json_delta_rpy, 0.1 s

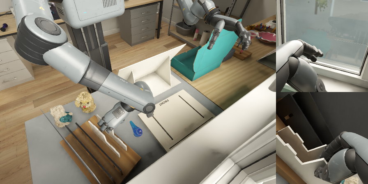R 437 -224 97, -39 -22 -90, 13 -97 18, 4, tips 17 37 124, 24 56 125, 6 58 125, -14 59 121. L 603 256 381, 50 -59 -63, -86 -44 -27, 96, tips 17 13 122, 29 -106 123, 6 -107 125, -18 -107 121. Base. Camera 755 -336 665, -51 45 -73, 66 75 0

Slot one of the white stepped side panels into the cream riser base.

{"right": {"position": {"x": 0.5, "y": -0.2, "z": 7.2}, "grip": 0.00, "thumb": {"thumb_x": 2.1, "thumb_y": 14.3, "thumb_z": -8.9}, "index": {"index_x": -0.9, "index_y": -8.4, "index_z": -4.4}, "middle": {"middle_x": 0.0, "middle_y": -5.3, "middle_z": -2.3}, "ring": {"ring_x": -0.1, "ring_y": -1.4, "ring_z": -0.7}}}
